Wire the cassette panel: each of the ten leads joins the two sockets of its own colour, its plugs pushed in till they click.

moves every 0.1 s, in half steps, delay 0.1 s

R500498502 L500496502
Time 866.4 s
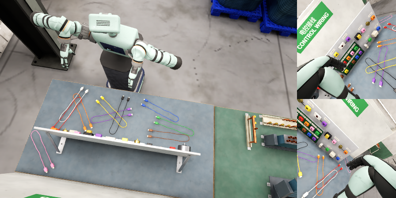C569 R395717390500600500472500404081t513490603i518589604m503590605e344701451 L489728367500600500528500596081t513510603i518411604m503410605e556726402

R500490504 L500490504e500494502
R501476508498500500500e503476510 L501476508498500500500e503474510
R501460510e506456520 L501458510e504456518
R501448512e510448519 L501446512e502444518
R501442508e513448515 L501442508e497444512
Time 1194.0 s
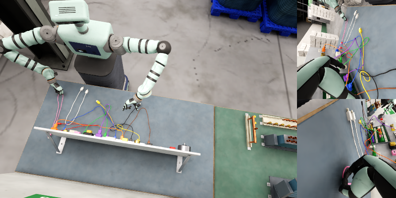C569 R336823377475586456587500451000t514532591i516542591m506538553e276731420 L485780335501587450600500503061t513510603i512411604m505463562e535707413

R528500564502482498500
R525502560502482500500
R520502548500484500500t501506497i501496497m500500501
R513500533500490500500t500497499i499506500m500499504
R508500519t500488500i498516500m500499508
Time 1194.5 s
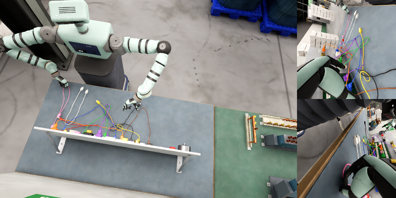C569 R343823392482586453594500465000t514532591i516542591m506538553e275733425 L485780335501586450600500503061t513510603i512411604m505463562e535707413

R503500508500498500500t500485501i498519501m500499505
Rt500485501i498518501
Rt500489500i498513500m500500503
Rt501492499i499509499
hold
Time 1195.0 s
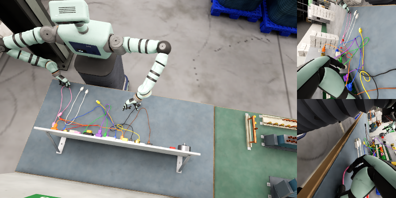C569 R344823393483586453594500466023t513515590i513565591m506536560e275734425 L485780335501586450600500503061t513510603i512411604m505463562e535707413

Rt500502500i500497500
Rt500507500i501492500m500500498
Rt500510499i501490499m500500497
hold
Rt500504499m500500497
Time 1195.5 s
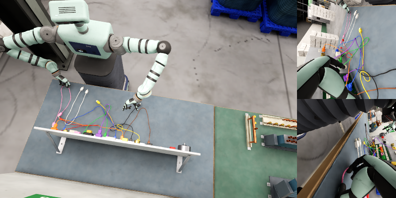C569 R343823393483586453594500466015t514520590i514559590m506536560e275734425 L485780335501586450600500503061t513510603i512411604m505463562e535707413

R500498502t500503500i500498500
Rt501502500i500498500m500500497
hold
Ri500498501m500500497
Rt500493501i499505502m500500505
Rt499491502i499506502
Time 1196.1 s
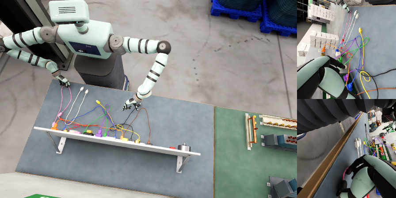C569 R344823393483586453594500466009t514524589i515555590m506536555e275734425 L485780335501586450600500503061t513510603i512411604m505463562e535707413

Ri499507501
Ri499505501m500500503
Rt500499500i499504501
hold
hold
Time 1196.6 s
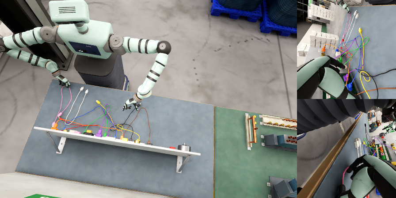C569 R344823393483586453594500466020t513517591i514562591m506536562e275734425 L485780335501586450600500503061t513510603i512411604m505463562e535707413

hold
hold
hold
Ri500501501
hold
Rt500501500
hold
Ri500500501
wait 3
Ri500501500
Ri500501500
Ri500500499
R498492500i500499500
R500482498
R499468484500498500500
R497458462
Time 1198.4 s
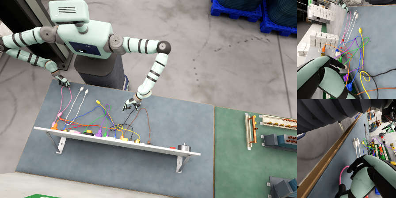C569 R343820392483587453594500467018t513518591i514561591m506536562e275733425 L485780335501586450600500503061t513510603i512411604m505463562e535707413

R494460430500496500500e508454473
R492464404500492500500e515454459
R491466390500492500500e520458452
R490466386500492500500e526464448
R490466386498492500500e529468445
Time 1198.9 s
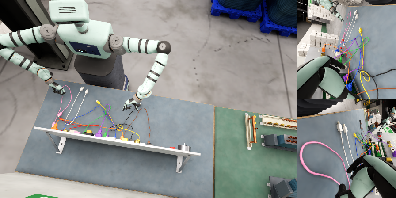C569 R342811368486587452596500472018t513518591i514561591m506536562e278721418 L485780335501586450600500503061t513510603i512411604m505463562e535706413

R490468386498492500500
R490470386500492500500
R490476386500492500500
R490492386498494500500
R491512390498492500500
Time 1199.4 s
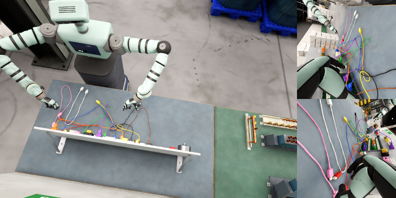C569 R340804336490587451598500480018t513518591i514561591m506536562e287714403 L485780335501587450600500503061t513510603i512411604m505463562e535706413

R490528407498492500500
R491538422498494500500
R494536450498496500500
R496526478
R500512496498498500500
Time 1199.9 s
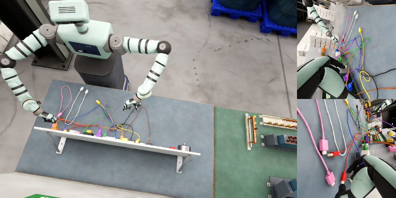C569 R338812314493587451599500486018t513518591i514561591m506536562e297726390 L485780335501587450600500503061t513510603i512411604m505463562e535706413

hold
R498500504
hold
hold
hold
hold
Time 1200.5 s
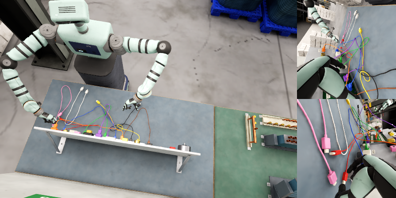C569 R338814314494586450599500487018t513518591i514561591m506536562e297728389 L485780335501587450600500503061t513510603i512411604m505463562e535706413

hold
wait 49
R500508502500504500500t500502500i500498500
R502520504500506500500t501509497i501491497m500500498
R502532504500506500500t500502499i500498499m500501500
R502538504500506500500t501510497i501491497m500500499
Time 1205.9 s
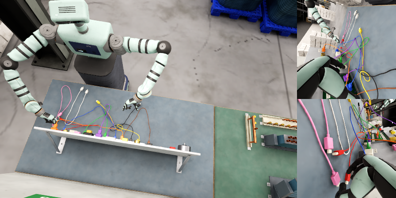C569 R339817314492587450599500484012t514522589i515556590m506536561e298730389 L485780335501587450600500503061t513510603i512411604m505463562e535706413

R500530502500504500500t500497502i499503502m500500501
R500516502
R500506504i499505502
hold
R498500502
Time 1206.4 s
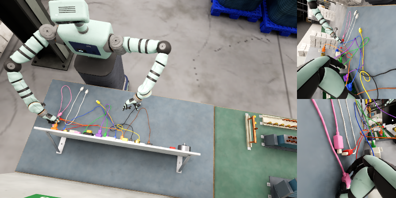C569 R339823314491587451598500482013t514521590i514558591m506536562e299736389 L485780335501586450600500503061t513510603i512411604m505463562e535706413

Rt501502500i500498501
Rt501504500i500496501
hold
Rt501504500i501495500
Ri501495500
Ri500495500
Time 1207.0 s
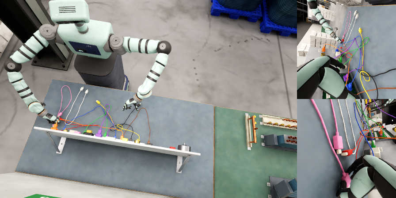C569 R339823314491587451598500482008t514525591i515555592m506536562e299736389 L485780335501587450600500503061t513510603i512411604m505463562e535706413

Rt500501499i500497499
Rt501510495i502489494m500500498
Rt502518490i504483489m500500497
Rt503520489i504481488
Rt503521488i505480487m500500497
Rm500500497
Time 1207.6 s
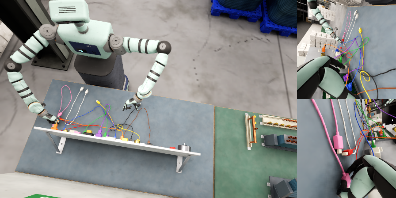C569 R339823314491587451598500482006t514526590i515552591m506536559e299736389 L485780335501586450600500503061t513510603i512411604m505463562e535706413

hold
Rm500500497
hold
hold
Rm500501498
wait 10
R498492502
R498482502
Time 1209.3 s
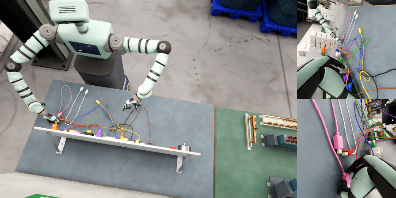C569 R339823314491587451598500482006t515526590i515552592m506537553e299736389 L485780335501587450600500503061t513510603i512411604m505463562e535706413

R502462504t502519489i504481488m500500499
R511442509t501515492i503484491m500501498
R521422516t500511494i502488494
R532408523
R538400527500498500500t501513493i502487492
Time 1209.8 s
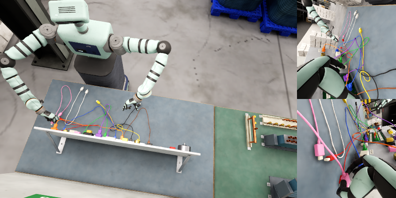C569 R342808316491586450598500481007t515526591i515552592m506538552e297724389 L485780335501586450600500503061t513510603i512411604m505463562e535706414

R545394528t501515492i503485491m500500501 L498496502
R547394530502498500500t502517490i504483489 L486494499496500498500
R549398528t502519489i504481487 L467490495492500499500
R560414519500498500500t503521487i504480485 L441484489486502499500
R569434506 L420480485480502500500
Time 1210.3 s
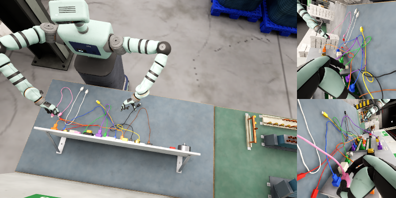C569 R355781323491586450598500483007t515526590i515552592m506538552e302697393 L480779334502584446600500503061t513510603i512411604m505463562e535706412

R568462494502498500500t502519488i504481487 L420480485480502500500
R561484489t501515492i503485491m500500499 L431482488482502500500
R557492487500498500500t500511494i502488493 L435482491484502499500
R565492484t500509495i502490494 L427480490482504500500e488526459
R586494477500498498500 L408478484476504500500e485550443
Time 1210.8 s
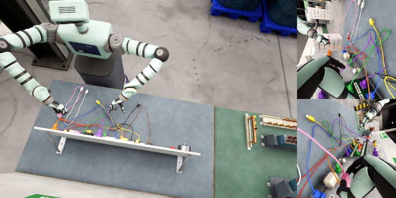C569 R373774321492587451599501484007t515526590i515552592m506538552e316687388 L460774329501574433600499501061t513510603i512411604m505463562e531706402

R604496471m500500501 L394474477470502503500
R610496469498498500500t500512495i501488494 L391470473468502503500
R598498468498498500500t501514494i501486492 L397476473468504503500
R573496466t501516492i502484490 L409486470468504503500
R547496464498498498500t502518490i503482488 L427498466470502501500
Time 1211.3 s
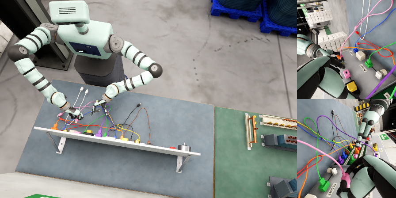C569 R401774312492587451599501486007t515526590i516552592m506538552e341689379 L432768321498554416600500497061t513510603i512411604m505463562e523721383

R519498464t502520488i502481486 L447510466472502500500
R501498468t503521488i503480486 L465514469476502500500
R496498478 L480512476484502499500
R497498488i504481486 L491508487490502501500
Rt502516491i503484490m500500499 L496502496
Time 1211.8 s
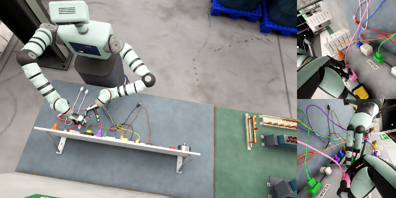C569 R405774303493587451599500487007t514526591i515552592m506538553e350694376 L421771312495535407600500495061t513510603i512411604m505463562e514736373

Rt502512494i503488493
Rt501510495i502490494
hold
Rm500500501
hold
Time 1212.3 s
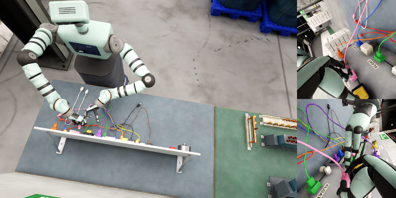C569 R405774303493586450599500487007t515526590i516552592m506538552e350695376 L421771311495534406600501495061t513510603i512411604m505463562e514738373

R496496502
hold
hold
hold
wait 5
R498496496504500498500
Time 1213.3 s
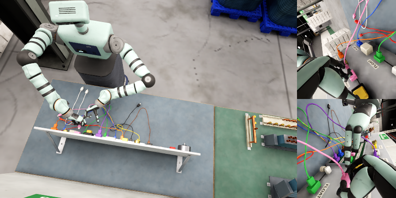C569 R405774303493586450599500487007t515526590i516552592m506538553e349695376 L421771311495534406600500495061t513510603i512411604m505463562e514738373

R495494488508502495500
R495496486508502495500
R495496488506502497500
R495496490
R497496492
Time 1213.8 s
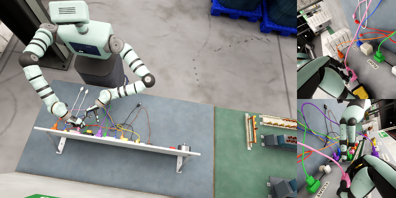C569 R404774299495589455599498485007t515526590i516552592m506538553e351697375 L421771311495534406600500495061t513510603i512411604m505463562e514738373

R497496494
R497496494
R496496496500500500500
R496498498t502512494i502488493
Rt502514493i502486492
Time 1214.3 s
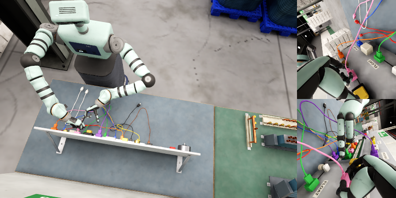C569 R404774298495589456599498485007t516526590i516552592m506538553e352699375 L421771311495534406600501495061t513510603i512411604m505463562e514738373

Rt502516492i502484490
Rt501518490i501483488
Rt502520489i503481487
Rt502521488i504480486
hold
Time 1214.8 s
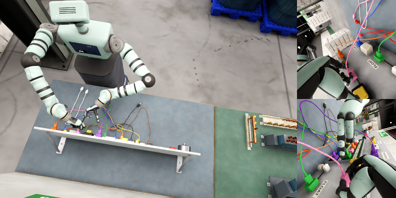C569 R404774298495589456599498485007t516525590i516551591m506538553e352699375 L421771311495534406600501495061t513510603i512411604m505463562e514738373

hold
hold
hold
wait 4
L493500491
L488502479
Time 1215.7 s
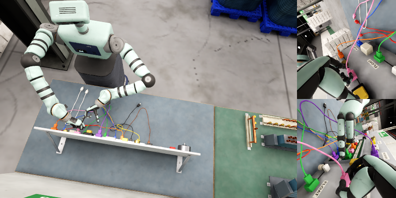C569 R404774298495589456599498485007t517525591i515551591m506538553e352699375 L421771311495534406600501495061t513510603i512411604m505463562e514738373

L488504473
L488506473
R494498501498498498500 L488504481
R494498501494496499500t501522487 L491500487
R496498498 L491498487
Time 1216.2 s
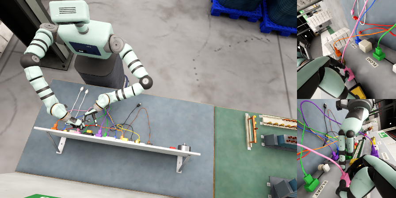C569 R404774298496589454599498487007t516525591i515551591m506538553e351699375 L418773304495534406600501495060t513510603i513412604m505463562e510739370

R496498496 L493498489
L499498488i500498499
R496498494 L501498484
R495498492 L500498482i500498499
L500500478i499498499
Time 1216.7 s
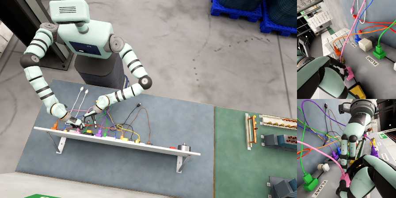C569 R404774298496588453599497487007t516525591i515551591m506538553e350700374 L418773302493534406600501493061t513510603i514411604m505463562e509739370

R495498490 L500502474
R495500490 L498502474500494498500i498502500
L498500480i498504501
Li498506502
Li497509503
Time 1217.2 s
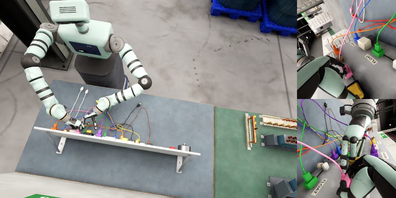C569 R404774296496588453599497487007t515525591i515551592m506538553e351701374 L418773300492534406600500492063t513510603i515406602m505463562e508738369

Li497512503
Li497514504
Li497515504
Li497517504
Li497518504
hold
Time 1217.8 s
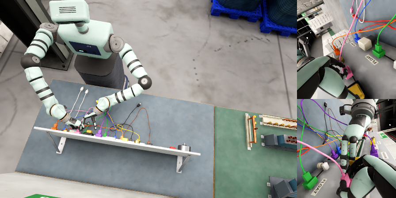C569 R404774296496588453599497487007t515526591i515552592m506538553e351701374 L418773300492535407600500491061t513510603i514409603m505463562e508738369

hold
hold
Li497516503
hold
hold
Li497516503
hold
hold
hold
Li497516503
Li496516503
hold
hold
hold
hold
hold
hold
hold
hold
hold
hold
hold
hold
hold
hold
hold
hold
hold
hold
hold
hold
Rt501521486
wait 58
R498498502t500517490i504482488 L503496494
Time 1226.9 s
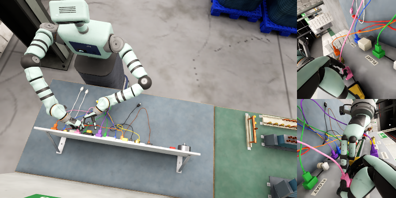C569 R404774296496588453599497487007t515526591i515552592m506538553e351701374 L418773300492535407600500491061t513510603i513410603m505463562e508738369

R498498504t500507497i502492496 L506494503
Rt500499500i500501500 L504496504
Li500508502
Rt500498500i499502500 Li501500500
Rt500497500i500502500 Li502498500
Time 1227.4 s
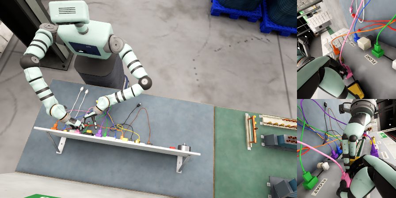C569 R403774296496588453599497487008t515525591i515553592m506538553e350700374 L418773300494534406600500494055t513510603i510422606m505463562e509739369

Rt500495500i500505499m500500501 Li502497499
Rt499496500i499505499m500499504
Rm500500505 Li502498500
R498496504i500502499m500500505 L498496504t500498501i501499501
R499494510t500501500i500500499m500500505 L501492512t499493501i500506494
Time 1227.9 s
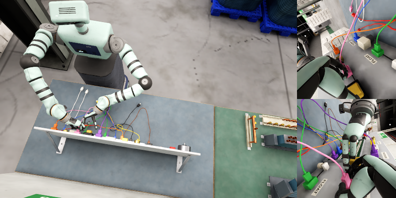C569 R404774296496588453599497487016t514520591i514559592m506538557e350700374 L419773301495534406600500495056t513510603i513419606m505463562e509739370

R500490520t500497500i500502500 L506488524t500490498i500510488
R499480534t499492500i499508500m500499503 L512482543t500488494i500509486e519484512
R494472545t499487503i499513504 L511476557500502500500t500490492i501507490
R472472551500502500500t499484508i499516510 L493470565504506500500t499494493i501509496
R448480553t499485512i499517513 L470466567508508499500i500503499
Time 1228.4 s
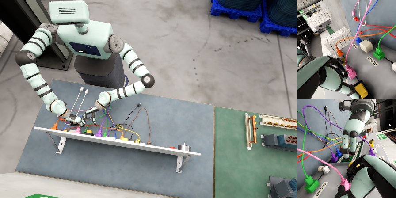C569 R403771303496588453599497487026t513513592i513567592m506537561e347693377 L421770309495534406600500495032t510492603i513431593m505463562e513736373

R422494555500504500500t500483510i500513509 L441462559512512497500i500504500
R402504557500506500500t501487504i501508502 L416460553516518497500t500502489
R393510559500506502500t500492500i501505499 L404458552518520496500t501493493
R393512561500504502500 L400456551520520496500t501490495e424444456
R393512561500504502500i500503499 L402460551520520496500t500499500i501504499e423438462
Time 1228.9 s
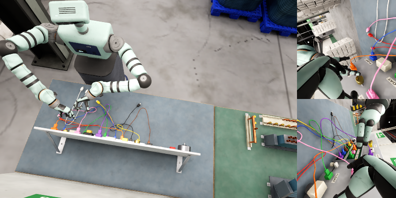C569 R382770317494588452598497483058t513491603i513586605m506537562e325686385 L403760325484546413598500481028t513491593i514438592m505463563e505726366

R393512561500506502500 L406470550518522494500t500494500i502511496m500500498e417450469
R393512561500506502500 L415494541518522494500t500497499i500499500m500501500e422472475
R393514561502506502500 L425524535520520494500t500492497i500503499m500500499e426492478
R395512559502506502500 L436556524517520492500t501499499i499494502m500500501e434510482
R397512559500506502500 L447582517515520493500t500501500e439526485
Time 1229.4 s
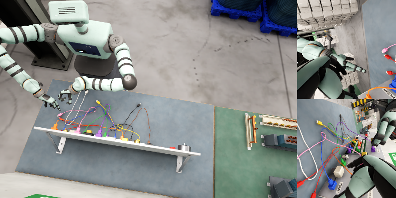C569 R352774334491587452597498478060t513490603i513588604m506537562e300687402 L378758337471562427593500463017t513482591i514442591m505464562e483715357

R406510554500504502500 L455584514515518493500e443526489
R416508549500504502500e454518570 L461578513513516493500t500501500e443520491
R416508549500506502500e452532578 L463578511513516493500
R406510554502506504500e450546595 L457588510515518493500
R404512554500504504500e458554596 L450594506515520491500
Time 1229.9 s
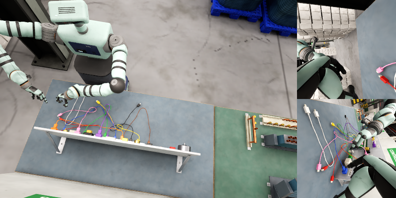C569 R327777348488587451596498473060t513490603i513588604m506537562e283693424 L364782340465574442585500447019t514483591i514438592m505463562e466721354

R416512549500504502500e471550585 L455584492511516491500e321426545
R427506542500504502500e482542572 L462564473507514493500e346474555
R447504533502504502500 L468564475511516491500e385538546
R466500523502504502500 L474564474513516489500e419578535
R483498511 L482552481509512489500e450580524
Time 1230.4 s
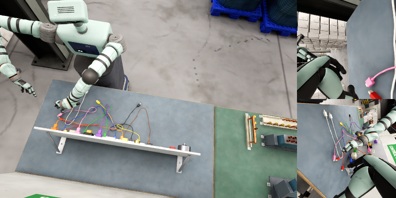C569 R304780360485587452595499470060t513490603i513588604m506537562e275705447 L351805337462582458575500434019t514483591i514438592m505463562e428715364

L491534493505508494500
L500514498
L502504502500500498500
hold
hold
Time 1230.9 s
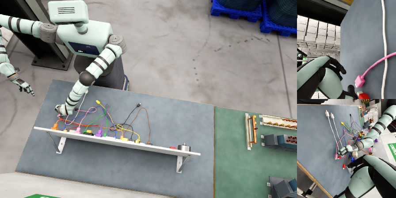C569 R302780361484587453595500469060t513490603i513588604m506537562e275706450 L348814334464587465570500428019t514483591i514438592m505463562e421727367

hold
hold
R504494504 L504496502
R506494503 L506496503
R506494501 L506496503
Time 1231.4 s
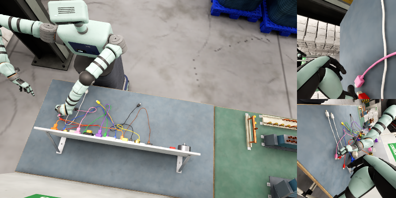C569 R302780361484587453595500469060t513490603i513588604m506537562e275706450 L348814334465587465570500429019t514483591i514438592m505463562e421727367

hold
hold
R504496504
hold
hold
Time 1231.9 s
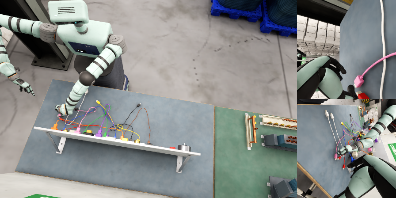C569 R302780361484587453595500469060t513490603i513588604m506537562e275706450 L349814334465587465570500429019t514483591i514438592m505463562e421727367

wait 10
L506512505
L511530509500502500500e512536495
L509534509e515546493
L506532505500502502500
L498524498
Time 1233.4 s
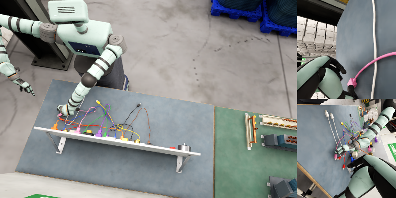C569 R302780361485587453595500469060t513490603i513588604m506537562e275706449 L350819335464587465569500428019t514483591i514438592m505463562e424732366

L489512493500500500500
L485502491
L487500493
L492500497
hold
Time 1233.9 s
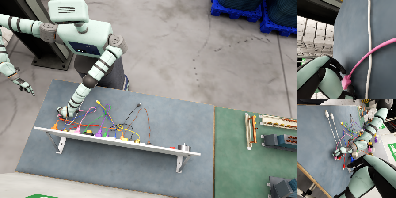C569 R302780361484587453595500469060t513490603i513588604m506537562e275706449 L347823333464587466569500427019t514483590i514439591m505463562e421742370

hold
hold
Lt500501501
Lt500500501i500500501e506510499
L502502502500502500500t501491498i501508498m500500499
L504502504500504500500t502482495i503516494m500500497
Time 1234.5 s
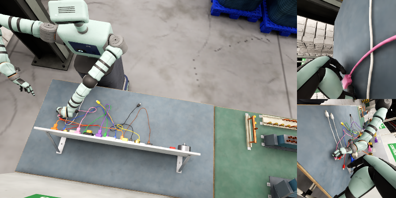C569 R302780361484587453595500469060t513490603i513588604m506537562e275706449 L346823333464587466569500427018t513482590i514439591m505463562e421744370

Lt503477491i504520490
L502500504t502485494i502513494m500500497
L502500504t502489497i502510497m500500497
Lt501494498i501506498
Lt501496499i501505499m500500497
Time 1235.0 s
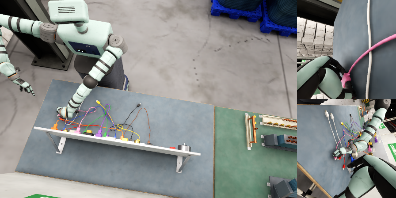C569 R302780361484587453595500469060t513490603i513588604m506537562e275706449 L346823333463587466568500426006t514474589i515446589m505463558e421744370

Lt501490496i501510496
Lt503484492i503515492m500500497
Lt503483492
Lt503480490i504519490m500500498
Lm500499498
